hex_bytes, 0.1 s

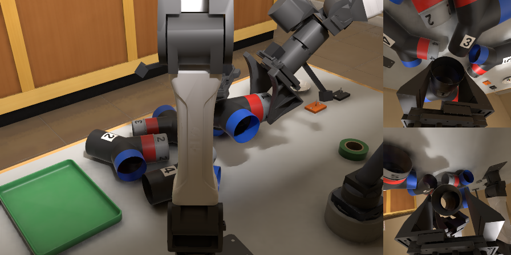R 148 430 760, -67 69 -27, 35 -2 -94, 75. L 9 431 757, 23 97 -3, 33 -6 94, 61. Camera 545, 0 53 85, 100 0 0

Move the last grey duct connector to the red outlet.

8048037CA7FF7EF7F40017F480280380080080051E
